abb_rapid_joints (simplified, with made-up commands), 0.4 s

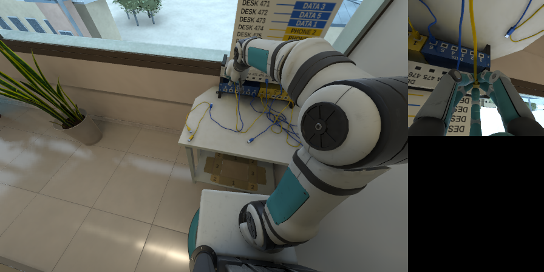R joints -11 7 100 -9 35 -31, 687 103 215, 63 3 -78, 51 74 44, 17, tips 0 -13 145, 13 -3 146, 8 11 146, -15 18 145, -12 -4 146. Torso joints 479. Base. Camera 14 194 616, 58 5 -81, 9 -100 0
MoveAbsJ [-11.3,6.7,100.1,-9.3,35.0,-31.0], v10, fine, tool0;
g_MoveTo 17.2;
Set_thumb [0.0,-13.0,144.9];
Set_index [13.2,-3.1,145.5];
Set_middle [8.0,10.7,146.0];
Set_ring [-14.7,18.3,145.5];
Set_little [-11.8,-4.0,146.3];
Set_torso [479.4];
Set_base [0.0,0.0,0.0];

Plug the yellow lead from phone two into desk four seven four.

MoveAbsJ [-5.5,6.4,106.0,-17.3,26.4,-13.7], v200, fine, tool0;
g_MoveTo 2.5;
Set_thumb [0.0,-3.6,139.9];
Set_index [-2.4,0.9,136.4];
Set_middle [-2.1,-2.4,135.9];
Set_ring [-5.2,6.8,138.0];
Set_little [3.4,1.1,136.2];
Set_base [0.1,0.0,0.0];
